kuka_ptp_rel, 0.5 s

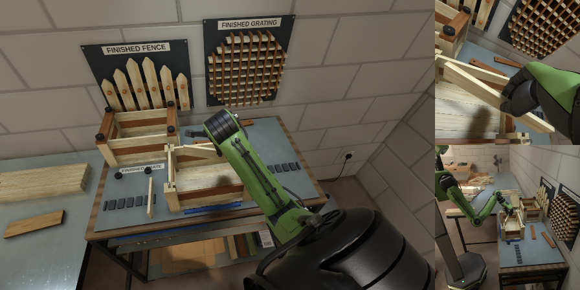R joints 17 24 118 -109 44, 491 -324 1087, -2 3 -100, 70 -71 -4, 5, tips 15 37 125, 24 56 125, 6 57 125, -10 43 56. Torso joints 861. Base. Head -35 47. Camera 116 -46 1616, 56 -39 -73, -58 -82 0

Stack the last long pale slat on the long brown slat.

PTP_REL {A1 -6.80, A2 -5.74, A3 12.34, A4 1.05, A5 -13.43}
GRIP(0.0)
